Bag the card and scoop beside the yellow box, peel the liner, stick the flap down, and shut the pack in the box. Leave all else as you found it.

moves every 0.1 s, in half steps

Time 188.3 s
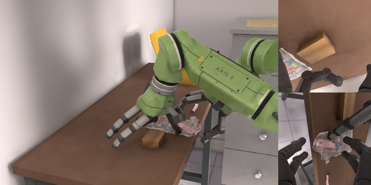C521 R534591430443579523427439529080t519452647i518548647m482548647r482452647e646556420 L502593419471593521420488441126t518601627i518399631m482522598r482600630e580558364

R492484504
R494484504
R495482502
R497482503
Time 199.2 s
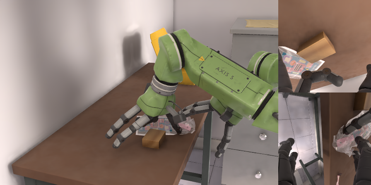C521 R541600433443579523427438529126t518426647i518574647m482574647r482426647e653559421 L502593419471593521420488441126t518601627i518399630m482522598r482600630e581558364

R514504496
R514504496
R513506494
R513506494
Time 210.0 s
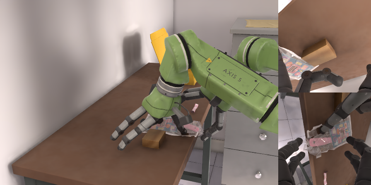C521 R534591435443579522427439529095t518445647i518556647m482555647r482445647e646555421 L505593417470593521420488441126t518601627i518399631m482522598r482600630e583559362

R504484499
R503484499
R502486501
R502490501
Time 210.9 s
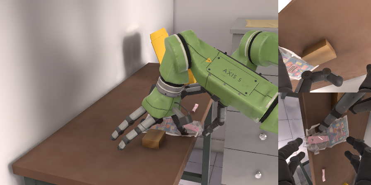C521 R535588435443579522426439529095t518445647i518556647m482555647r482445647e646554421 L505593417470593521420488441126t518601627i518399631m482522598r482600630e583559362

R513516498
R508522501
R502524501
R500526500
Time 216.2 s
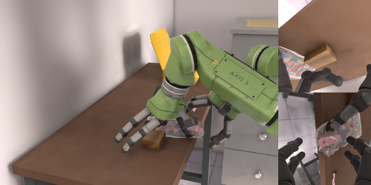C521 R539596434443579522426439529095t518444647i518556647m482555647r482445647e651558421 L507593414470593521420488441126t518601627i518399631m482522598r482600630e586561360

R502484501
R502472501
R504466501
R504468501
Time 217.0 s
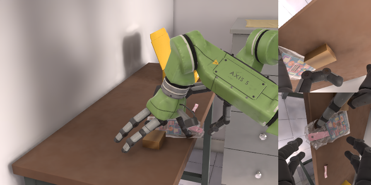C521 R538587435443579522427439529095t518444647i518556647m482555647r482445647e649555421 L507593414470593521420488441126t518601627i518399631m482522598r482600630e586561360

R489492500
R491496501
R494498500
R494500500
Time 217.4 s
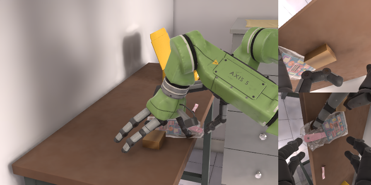C521 R536586435443579522426439529095t518444647i518556647m482555647r482445647e647554421 L507593414470593521420488441126t518601627i518399631m482522598r482600630e586561360

R494498500
R494498500
R494498500
R494498500
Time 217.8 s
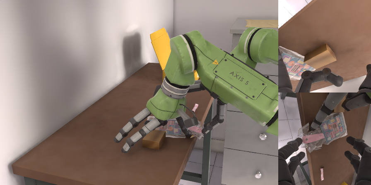C521 R534586435443579522426439529096t518444647i518556647m482555647r482445647e645554421 L507593414470593521420488441126t518601627i518399631m482522598r482600630e586561360

R496498501
hold
hold
hold
R511502498
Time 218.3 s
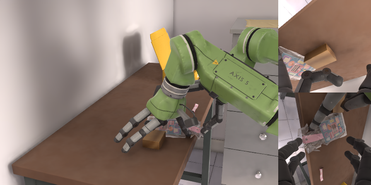C521 R533586435443579522426439529096t518444647i518556647m482555647r482445647e644554421 L507593414470593521420488441126t518601627i518399631m482522598r482600630e586561360

R518504498t501501500
R522506497
R520508498
R515516499t500499500
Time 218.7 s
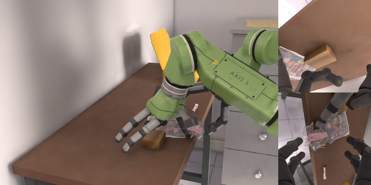C521 R537587434443579522427439529095t519445647i518556647m482555647r482445647e648555421 L507593414470593521420488441126t518601627i518399631m482522598r482600630e586561360

R508524501
R505528504
R502528505
R501526504
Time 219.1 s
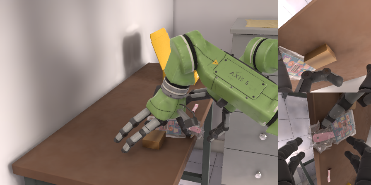C521 R538593435443579522426439529095t519444647i518556647m482555647r482445647e650557421 L507593414470593521420488441126t518601627i518399631m482522598r482600630e586561360

R497520503
R492512504
R490504505
R485498505
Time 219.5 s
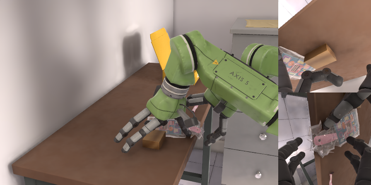C521 R536596436443579522426439529095t519444647i518556647m482555647r482445647e648557421 L507593414470593521420488441126t518601627i518399631m482522598r482600630e586561360

R485498507
R485498507
R490498505
R495492502
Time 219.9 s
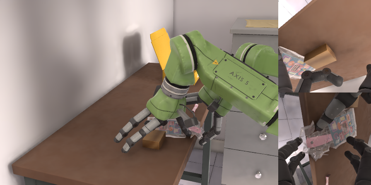C521 R533595437443579522427439529095t519444647i518556647m482555647r482445647e645557422 L507593414470593521420488441126t518601627i518399631m482522598r482600630e586561360

R499492502
R500488500
R501488498
R503488499
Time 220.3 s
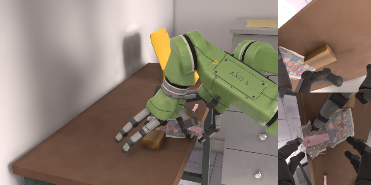C521 R533594437443579522426439529095t519444647i518556647m482555647r482445647e645556422 L507593414470593521420488441126t518601627i518399631m482522598r482600630e586561360

R502488501
R502486501
R502488501
R503492499
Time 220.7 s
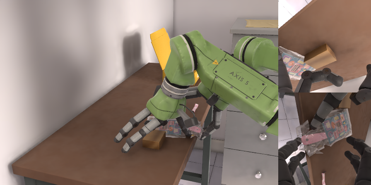C521 R533591438443579522426439529096t519444647i518556647m482555647r482445647e644555422 L507593414470593521420488441126t518601627i518399631m482522598r482600630e586561360

hold
Rt499501500
hold
hold
Rt500501500
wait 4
R503496499
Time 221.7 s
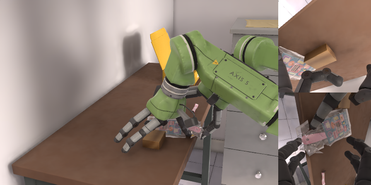C521 R533591437443579522427439529095t518444646i518556647m482555647r482445647e644555422 L507593414470593521420488441126t518601627i518399631m482522598r482600630e586561360

R505492498
R507492498
R507492498
R507492498
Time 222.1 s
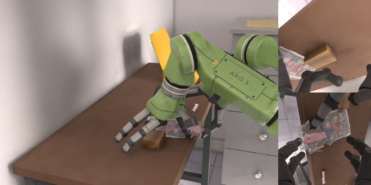C521 R534590437443579522426439529095t518445646i518556647m482555647r482445647e645555422 L507593414470593521420488441126t518601627i518399631m482522598r482600630e586561360

R508490496
R508492496
R508494496
hold
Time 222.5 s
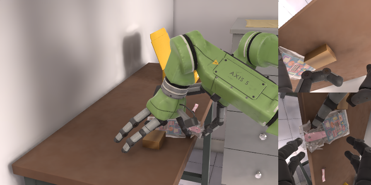C521 R535588437443579522427439529095t518445646i518556647m482555647r482445647e646555422 L507593414470593521420488441126t518601627i518399631m482522598r482600630e586561360

hold
R503498499
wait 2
R500496500
R500492500
R501490498
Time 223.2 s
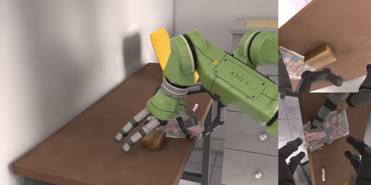C521 R535588436443579522426439529095t518445646i518556647m482555647r482445647e646555422 L507593414470593521420488441126t518601627i518399631m482522598r482600630e586561360

R503490499
R501490498
R501490498
R499490497
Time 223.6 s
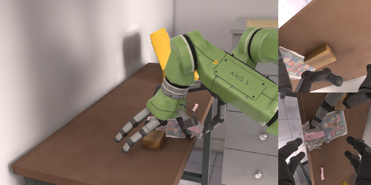C521 R535586436443579522427439529095t518445646i518556647m482555647r482445647e646554421 L507593414470593521420488441126t518601627i518399631m482522598r482600630e586561360

R501490498
hold
hold
hold
hold
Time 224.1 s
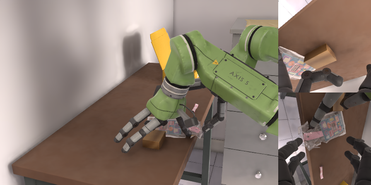C521 R535585436443579522427439529095t518445646i518556647m482555647r482445647e645554421 L507593414470593521420488441126t518601627i518399631m482522598r482600630e586561360

R510502497t500503500i500498500m500498500r500503500
R519506494t500508500i500492500m500492500r500508500
R524508493501502503500t500511500i500489500m500488500r500512500
R524510493502502505500t500509500i500489500m500488500r500512500
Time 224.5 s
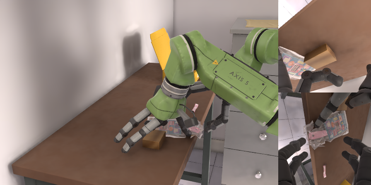C521 R538586435442578523427438529078t518454647i518547647m482547647r482453647e648555421 L507593414470593521420488441126t518601627i518399631m482522598r482600630e586561360

R524514493506508513500t500506500i500489500m500489500r500511500
R524520493510512520500t500504500i500495500m500495500r500505500
R524522493512514526500t500504500i500495500m500496500r500504500
R524520493513516528500t500499500i500494499m500494499r500505499
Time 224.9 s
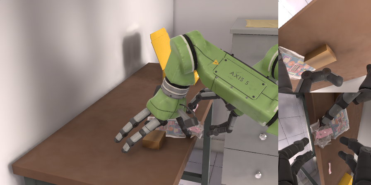C521 R542589434435569532437428530066t518459647i518540647m482540647r482461647e658559420 L507593414470593521420488441126t518601627i518399631m482522598r482600630e586561360

R522522493515514531500t500505500i500485498m500486498r500514498
R520524492517514529500t500502500i500498500m500498500r500502500
R520526492517514529500t500503500i500504501m500504501r500496501
R516524491515512529500i500507501
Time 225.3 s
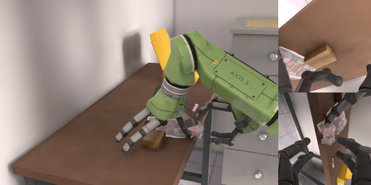C521 R546594433426548547460412526058t518462647i518536647m482535647r482464646e667565420 L507593414470593521420488441126t518601627i518399631m482522598r482600630e586561360

R510516495510506519500
R503504497
hold
hold
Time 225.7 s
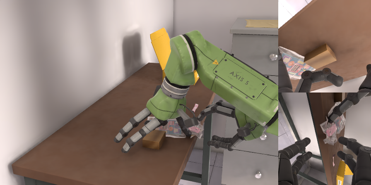C521 R547596432424542550465409524060t518462647i518538647m482538647r482462647e668567421 L507593414470593521420488441126t518601627i518399631m482522598r482600630e586561360

R502500513
R503498527
R504498531
R504498531
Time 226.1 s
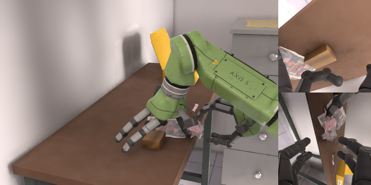C521 R547596437424543550465409524060t518462647i518538647m482538647r482462647e669566421 L507593414470593521420488441126t518601627i518399631m482522598r482600630e586561360

R502498530
R502498530
R503498529
R503498527
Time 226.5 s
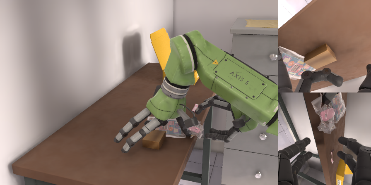C521 R547595443424543550465409524060t518462647i518538647m482538647r482462647e671566421 L507593414470593521420488441126t518601627i518399631m482522598r482600630e586561360

R502498518
hold
hold
hold
R503486492t500495500i500506500m500506500r500494500
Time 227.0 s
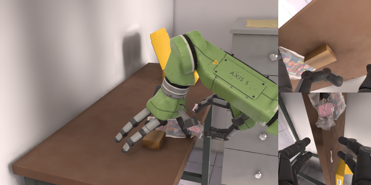C521 R547595445424542550465409524060t518462647i518538647m482538647r482462647e671566421 L507593414470593521420488441126t518601627i518399631m482522598r482600630e586561360

R505472485t500489500i500511500m500511500r500489500
R502468482499498497500t500484500i500516500m500516500r500484500
R502470484496498492500t500485500i500515500m500516500r500485500
R499476485491494482500
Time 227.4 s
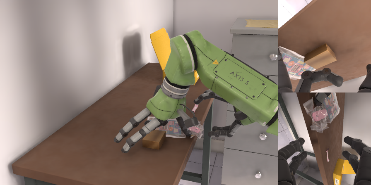C521 R547590442425545549462411524090t518446647i518553647m482553647r482447647e671565421 L507593414470593521420488441126t518601627i518399631m482522598r482600630e586561360

R496478486487490472500
R494480487482486466500
R493482485482486466500
R493482485482486466500
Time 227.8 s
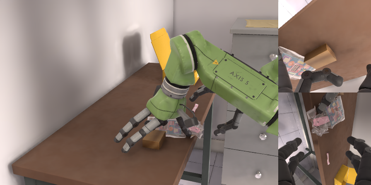C521 R546587438433565537442424529099t518442647i518557647m482558647r482443647e664560421 L507593414470593521420488441126t518601627i518399631m482522598r482600630e586561360

R493482485482488466500
R492480487482488466500
R494482487483488469500
R496488492488492481500
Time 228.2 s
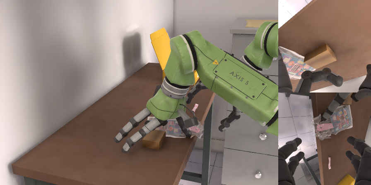C521 R545584435448582522424443531099t518442647i518557647m482558647r482443647e652553421 L507593414470593521420488441126t518601627i518399631m482522598r482600630e586561360

R501496496494496492500
hold
hold
hold
hold
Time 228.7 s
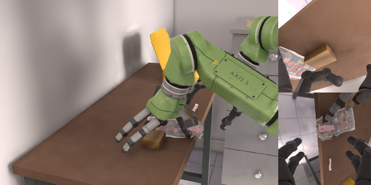C521 R545583435451585519421447531099t518442647i518557647m482558647r482443647e650552422 L507593414470593521420488441126t518601627i518399631m482522598r482600630e586561360

R505508491506506513500t500507500i500495500m500496500r500505500
R512514485512510526500t500512500i500490500m500490500r500510500
R516520480517512531500t500512500i500489500m500489500r500511500
R516518480517512531500i500489500m500489500r500511500
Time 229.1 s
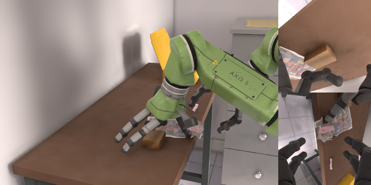C521 R546585433441576528431435531080t518453647i518549647m482550647r482451647e658556420 L507593414470593521420488441126t518601627i518399631m482522598r482600630e586561360

R516520480517512531500i500489500m500489500r500511500
R515520482515512531500t500503500i500489500m500489500r500511500
R513520481515512529500t500505500i500488500m500489500r500512500
R513518481515512529500t500507500i500488500m500488500r500512500
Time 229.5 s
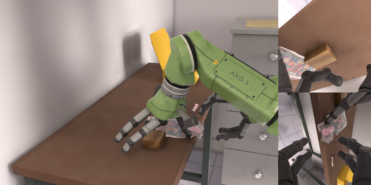C521 R549589429430558542449419528063t518458647i518536647m482537647r482464647e667561421 L507593414470593521420488441126t518601627i518399631m482522598r482600630e586561360

R510518482515510529500t500510500i500489500m500488500r500511500
R507518486513508524500t500512500i500494500m500494500r500506500
R501516490508504513500t500512500i500496500m500495500r500504500
R498514495t500504499i500492498m500491498r500509498
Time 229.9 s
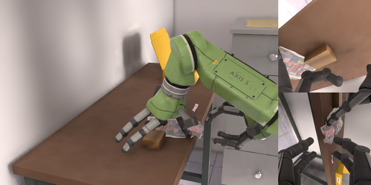C521 R550593426425543550464410523040t518471647i518527647m482528647r482473647e669565421 L507593414470593521420488441126t518601627i518399631m482522598r482600630e586561360

R494514498t500502500i500498500m500497500r500502500
R494512500t500502500
R493508502
R491504501
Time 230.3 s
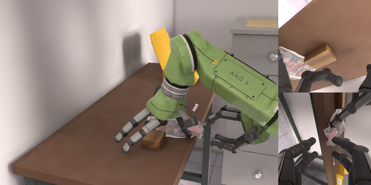C521 R548595426425542550465409523034t518474647i518524647m482524647r482476647e668566420 L507593414470593521420488441126t518601627i518399631m482522598r482600630e586561360

R490502503i500501500m500501500r500499500
R492500504
R492500504
R492498504
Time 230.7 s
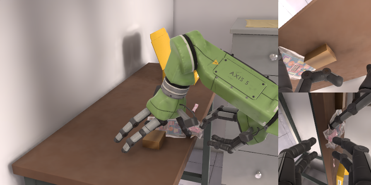C521 R546596427425542550465409523034t518475647i518525647m482525647r482475647e666566420 L507593414470593521420488441126t518601627i518399631m482522598r482600630e586561360

R490498505
R492500504
hold
R500500500
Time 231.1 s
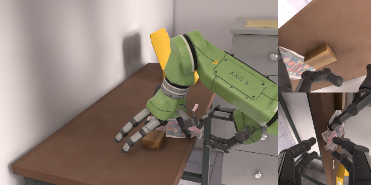C521 R544596428425542550465409523034t518475647i518525647m482525647r482475647e665566419 L507593414470593521420488441126t518601627i518399631m482522598r482600630e586561360

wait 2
R502498501t500503500i500497500m500496500r500503500
Rt500505500i500494500m500494500r500506500
Rt500505500
Rt500505500i500494500m500494500r500506500
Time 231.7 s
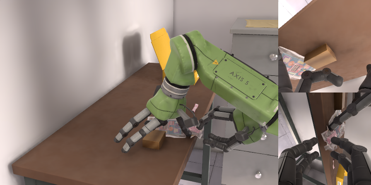C521 R544596428425542550465409523027t518479647i518521647m482521647r482479647e665566419 L507593414470593521420488441126t518601627i518399631m482522598r482600630e586561360

Rt500505500i500494500m500494500r500506500
Rt500505500i500494500m500494500r500506500
Rt500505500i500494500m500494500r500506500
Rt500505500i500494500m500494500r500506500
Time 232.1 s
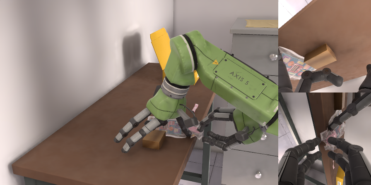C521 R544596428425542550465409523014t518485647i518515647m482514647r482485647e665566419 L507593414470593521420488441126t518601627i518399631m482522598r482600630e586561360

Rt500505500i500494500m500494500r500506500
Rt500505500i500494499m500494499r500506499
Rt500505500i500494499m500494499r500506499
Rt500505500i500494500m500494500r500506500
